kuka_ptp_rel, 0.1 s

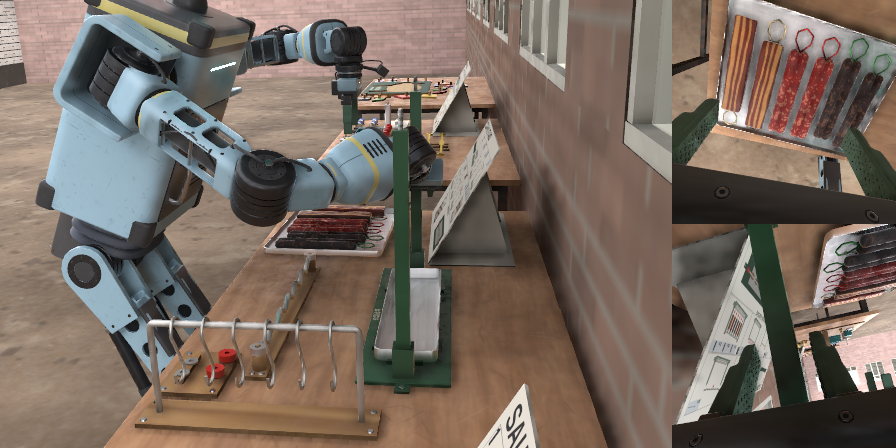R joints 79 26 -62 82 100 -57 127, 548 7 193, 1 82 -57, -100 1 1, 45. L joints 115 79 -87 128 93 -95 49, 365 366 275, -1 2 -100, 0 -100 -2, 110. Torso joints 441. Base. Camera 617 -1490 576, -15 95 -29, 99 15 -4

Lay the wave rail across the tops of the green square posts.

R: PTP_REL {A1 0.03, A2 0.13, A3 0.07, A4 0.10, A5 0.05, A6 -0.09, A7 0.02}
L: PTP_REL {A1 -0.07, A2 -0.11, A3 -0.01, A4 0.11, A5 -0.05, A6 0.07, A7 -0.03}
